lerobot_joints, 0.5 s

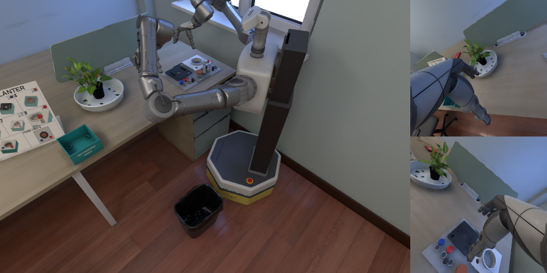R joints 100 62 -55 122 -101 101 -91, 498 -113 1008, 9 5 -99, 98 -15 8, 104, tips 9 -10 133, 25 112 135, 7 113 135, -11 113 131. L joints 82 73 -33 110 -98 103 -128, 528 239 1053, 0 0 -100, -100 -1 0, 104, tips 9 10 133, 26 -112 135, 6 -113 135, -10 -44 72. Torso joints 507. Base. Camera -46 1094 1681, 21 -63 -75, -95 -33 1
{"right_j1.pos": 99.6, "right_j2.pos": 61.9, "right_j3.pos": -55.1, "right_j4.pos": 121.8, "right_j5.pos": -101.3, "right_j6.pos": 101.0, "right_j7.pos": -91.5, "right_grip.pos": 100, "right_thumb_x.pos": 8.8, "right_thumb_y.pos": -10.0, "right_thumb_z.pos": 133.1, "right_index_x.pos": 24.9, "right_index_y.pos": 112.2, "right_index_z.pos": 134.9, "right_middle_x.pos": 6.5, "right_middle_y.pos": 112.7, "right_middle_z.pos": 135.3, "right_ring_x.pos": -11.4, "right_ring_y.pos": 113.1, "right_ring_z.pos": 131.3, "left_j1.pos": 82.1, "left_j2.pos": 73.1, "left_j3.pos": -33.4, "left_j4.pos": 110.1, "left_j5.pos": -97.6, "left_j6.pos": 103.2, "left_j7.pos": -127.7, "left_grip.pos": 100, "left_thumb_x.pos": 8.8, "left_thumb_y.pos": 10.1, "left_thumb_z.pos": 133.0, "left_index_x.pos": 25.8, "left_index_y.pos": -112.4, "left_index_z.pos": 134.9, "left_middle_x.pos": 6.5, "left_middle_y.pos": -112.6, "left_middle_z.pos": 135.3, "left_ring_x.pos": -10.5, "left_ring_y.pos": -43.6, "left_ring_z.pos": 71.6, "t1.pos": 507.4, "forward.pos": 0.0, "left.pos": 0.0, "turn_left.pos": 0.0}

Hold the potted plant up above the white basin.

{"right_j1.pos": 99.6, "right_j2.pos": 61.9, "right_j3.pos": -55.1, "right_j4.pos": 121.7, "right_j5.pos": -101.3, "right_j6.pos": 101.0, "right_j7.pos": -91.5, "right_grip.pos": 100, "right_thumb_x.pos": 8.8, "right_thumb_y.pos": -9.9, "right_thumb_z.pos": 133.1, "right_index_x.pos": 24.9, "right_index_y.pos": 112.2, "right_index_z.pos": 134.9, "right_middle_x.pos": 6.5, "right_middle_y.pos": 112.7, "right_middle_z.pos": 135.4, "right_ring_x.pos": -11.4, "right_ring_y.pos": 113.0, "right_ring_z.pos": 131.4, "left_j1.pos": 84.2, "left_j2.pos": 71.6, "left_j3.pos": -42.6, "left_j4.pos": 109.5, "left_j5.pos": -105.3, "left_j6.pos": 100.4, "left_j7.pos": -108.3, "left_grip.pos": 100, "left_thumb_x.pos": 8.8, "left_thumb_y.pos": 9.9, "left_thumb_z.pos": 133.1, "left_index_x.pos": 25.9, "left_index_y.pos": -112.5, "left_index_z.pos": 134.8, "left_middle_x.pos": 6.5, "left_middle_y.pos": -112.6, "left_middle_z.pos": 135.3, "left_ring_x.pos": -10.5, "left_ring_y.pos": -43.6, "left_ring_z.pos": 71.5, "t1.pos": 506.6, "forward.pos": -0.1, "left.pos": 0.0, "turn_left.pos": 0.0}
